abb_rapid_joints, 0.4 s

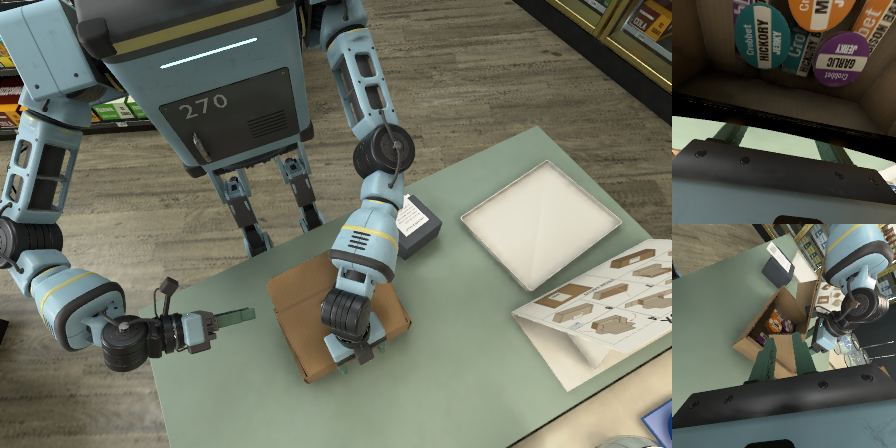R joints 57 43 -57 88 -62 60 45, 469 -113 976, -3 89 -46, 44 43 79, 24. L joints 72 4 -73 46 -132 72 50, 609 75 847, 25 3 -97, -12 99 0, 80. Torso joints 511. Base. Camera 730 31 1703, -46 11 -88, 35 93 -7
T_ROB_R: MoveAbsJ [56.7,42.8,-57.5,88.2,-62.0,59.7,44.7], vmax, fine, tool0;
T_ROB_R: g_MoveTo 23.8;
T_ROB_L: MoveAbsJ [71.7,3.8,-72.6,46.4,-131.5,72.1,49.8], vmax, fine, tool0;
T_ROB_L: g_MoveTo 80.2;
Set_torso [511.2];
Set_base [0.0,0.0,0.0];

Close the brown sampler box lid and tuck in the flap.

T_ROB_R: MoveAbsJ [50.3,34.1,-49.9,73.3,-39.2,69.5,41.1], vmax, fine, tool0;
T_ROB_L: MoveAbsJ [71.6,3.9,-72.7,46.7,-131.7,72.0,50.1], vmax, fine, tool0;
Set_base [0.1,0.2,0.0];
